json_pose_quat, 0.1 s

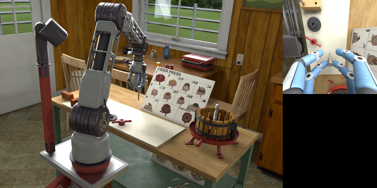R 797 183 221, 0 1 -100, 100 1 0, 30, tips 18 -23 147, 18 23 147, -18 13 148, -18 -13 148. Base. Camera -370 -794 759, 73 59 -36, 64 -77 4
{"arm": {"position": [0.797, 0.183, 0.221], "rotation": [0.005, -0.704, -0.710, -0.005], "gripper": 0.030, "thumb": [0.018, -0.023, 0.147], "index": [0.018, 0.023, 0.147], "middle": [-0.018, 0.013, 0.148], "ring": [-0.018, -0.013, 0.148]}, "base": [0.000, 0.000, 0.000]}

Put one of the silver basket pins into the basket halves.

{"arm": {"position": [0.817, 0.118, 0.235], "rotation": [0.003, -0.707, -0.707, -0.001], "gripper": 0.031, "index": [0.018, 0.023, 0.146], "middle": [-0.018, 0.001, 0.144], "ring": [-0.018, -0.001, 0.144]}}
